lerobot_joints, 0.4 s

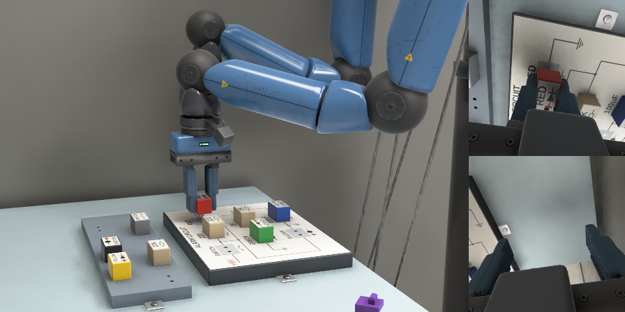R joints -5 -5 122 0 -114 5, 393 -190 919, 5 0 -100, 0 -100 0, 94. L joints -32 9 93 0 -103 -52, 429 -6 856, 0 0 -100, -100 -9 0, 25. Torso joints 733. Camera 632 1140 1197, -22 -95 -22, -97 22 0
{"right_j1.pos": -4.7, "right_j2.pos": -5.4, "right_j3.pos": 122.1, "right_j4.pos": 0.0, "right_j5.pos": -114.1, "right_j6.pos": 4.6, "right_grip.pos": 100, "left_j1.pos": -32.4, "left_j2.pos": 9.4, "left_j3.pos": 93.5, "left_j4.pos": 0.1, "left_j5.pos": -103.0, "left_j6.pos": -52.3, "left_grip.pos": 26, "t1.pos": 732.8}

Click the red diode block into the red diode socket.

{"right_j1.pos": -4.6, "right_j2.pos": -5.2, "right_j3.pos": 121.9, "right_j4.pos": 0.1, "right_j5.pos": -114.1, "right_j6.pos": 4.6, "right_grip.pos": 100, "left_j1.pos": -32.2, "left_j2.pos": 9.3, "left_j3.pos": 90.3, "left_j4.pos": 0.1, "left_j5.pos": -99.8, "left_j6.pos": -52.4, "left_grip.pos": 0, "t1.pos": 732.8}
